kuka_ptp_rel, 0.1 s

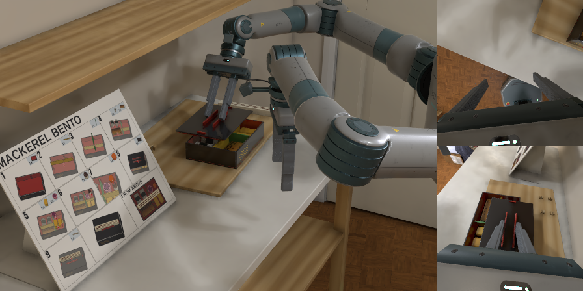R joints 103 67 -98 101 -63 58 -35, 642 -312 94, 29 58 -76, 89 -45 0, 32. L joints 105 28 -85 111 -73 97 -95, 516 83 124, 0 0 -100, 0 -100 0, 128. Torso joints 519. Base. Camera 755 1481 880, -6 -90 -44, -100 7 0

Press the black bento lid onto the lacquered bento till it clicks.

R: PTP_REL {A1 0.35, A2 -0.14, A3 -0.24, A4 2.19, A5 -1.57, A6 -0.83, A7 2.89}
R: GRIP(0.0)
